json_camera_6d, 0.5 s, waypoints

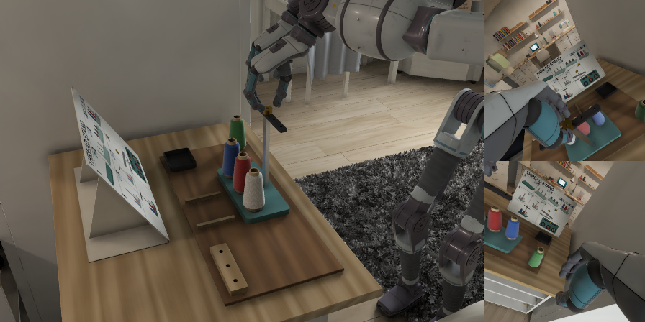R 84 -277 1541, 0 84 54, -98 12 -18, 31, tips 22 32 153, 33 84 155, 9 84 154. L 65 -148 1196, 0 83 55, 95 -17 26, 25, tips 22 -35 153, 34 -81 155, 9 -81 155. Camera 807, 0 -84 -54
{"right": {"position": [0.084, -0.277, 1.541], "rotation": [0.215, 0.526, -0.822, -0.977, 0.116, -0.182], "gripper": 0.031, "thumb": [0.022, 0.032, 0.153], "index": [0.033, 0.084, 0.155], "middle": [0.009, 0.084, 0.154]}, "left": {"position": [0.065, -0.148, 1.196], "rotation": [-0.310, -0.526, 0.792, 0.951, -0.171, 0.258], "gripper": 0.025, "thumb": [0.022, -0.035, 0.153], "index": [0.034, -0.081, 0.155], "middle": [0.009, -0.081, 0.155]}}

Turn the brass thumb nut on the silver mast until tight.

{"right": {"position": [0.084, -0.277, 1.541], "rotation": [0.216, 0.526, -0.823, -0.976, 0.116, -0.182], "gripper": 0.031, "thumb": [0.022, 0.032, 0.153], "index": [0.033, 0.084, 0.155], "middle": [0.009, 0.084, 0.154]}, "left": {"position": [0.065, -0.143, 1.200], "rotation": [-0.810, -0.323, 0.490, 0.586, -0.437, 0.682], "gripper": 0.015, "thumb": [0.022, -0.040, 0.153], "index": [0.034, -0.076, 0.155], "middle": [0.009, -0.075, 0.155]}}
